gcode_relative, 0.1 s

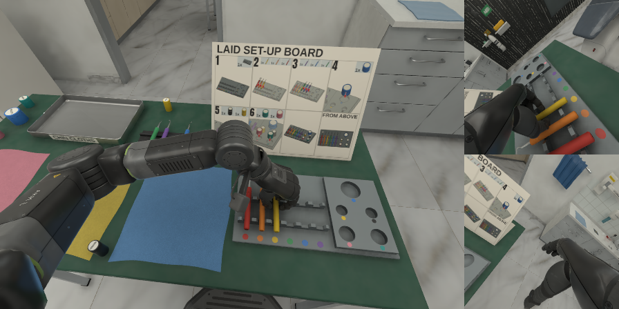R 409 -456 265, 0 0 -100, 100 0 0, 96, tips 15 -12 123, 21 106 124, 4 106 125, -13 107 122, -28 104 102. L 329 -77 28, -1 0 -100, 2 100 0, 7, tips 15 -31 124, 15 -63 126, 7 -42 71, -10 -40 63, -22 -40 56. Base. Head 6 49. Camera 92 5 516, 62 7 -78, 10 -100 -1

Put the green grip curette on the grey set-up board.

T2 M100 (middle) 0.1 0.1 1.1
T2 M100 (ring) 0.1 -0.3 1.1
T2 M100 (little) -0.3 0.1 1.0
